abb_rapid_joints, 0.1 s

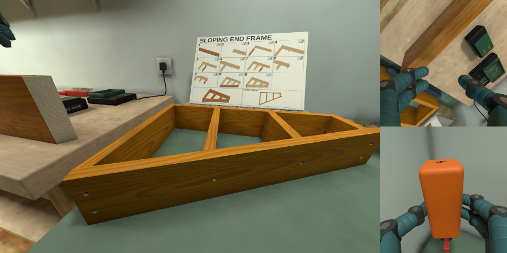R joints 118 75 -125 62 -137 72 14, 607 -713 353, 24 -95 -21, -97 -25 0, 35, tips 0 -26 144, 12 27 146, -12 27 146. L joints 129 97 -101 113 -81 76 70, 481 353 290, 35 1 -94, 82 49 31, 44, tips 0 31 145, 12 -30 147, -12 -30 147. Torso joints 456. Base. Head 0 25. Camera 199 0 233, 91 0 -42, 0 -100 0
T_ROB_R: MoveAbsJ [118.5,75.3,-125.3,62.5,-137.2,71.6,14.3], vmax, fine, tool0;
T_ROB_R: g_MoveTo 35.3;
T_ROB_R: Set_thumb [0.0,-25.7,144.4];
T_ROB_R: Set_index [11.5,26.6,146.2];
T_ROB_R: Set_middle [-11.5,26.8,146.4];
T_ROB_L: MoveAbsJ [129.3,97.5,-100.6,113.1,-81.0,75.6,70.3], vmax, fine, tool0;
T_ROB_L: g_MoveTo 43.6;
T_ROB_L: Set_thumb [0.0,30.8,145.3];
T_ROB_L: Set_index [11.5,-29.9,146.6];
T_ROB_L: Set_middle [-11.5,-30.0,146.7];
Set_torso [455.8];
Set_base [0.0,0.0,0.0];
Set_head [0.0,24.9];

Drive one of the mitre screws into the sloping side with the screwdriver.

T_ROB_R: MoveAbsJ [116.0,74.8,-124.5,63.6,-139.9,65.1,16.3], vmax, fine, tool0;
T_ROB_R: g_MoveTo 20.4;
T_ROB_R: Set_thumb [0.0,8.1,127.8];
T_ROB_R: Set_index [11.5,-1.5,135.8];
T_ROB_R: Set_middle [-11.5,-1.4,136.0];
T_ROB_L: g_MoveTo 43.4;
T_ROB_L: Set_thumb [0.0,30.9,145.3];
T_ROB_L: Set_index [11.5,-30.0,146.5];
T_ROB_L: Set_middle [-11.5,-29.6,146.6];
Set_base [-0.1,-0.2,0.0];
